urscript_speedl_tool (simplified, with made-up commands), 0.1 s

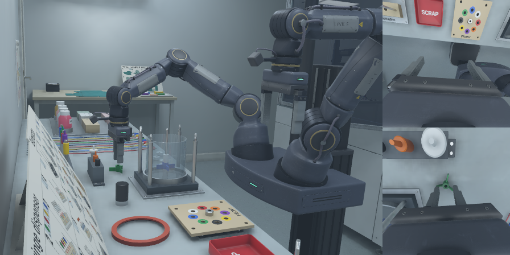R -243 383 1309, 0 100 0, -46 0 89, 34. L 214 150 865, 0 100 0, -39 0 92, 110. Base. Camera 432, 1 19 98, 100 -5 0

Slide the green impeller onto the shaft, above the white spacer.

right: speedl(in_tool([0.004, -0.007, 0.050, 0.00, 0.00, 0.00]), a=5)
right: rq_move(177)
left: speedl(in_tool([0.000, 0.000, 0.000, 0.00, 0.00, 0.00]), a=5)
left: rq_move(0)
set_base([0.000, 0.000, 0.00])
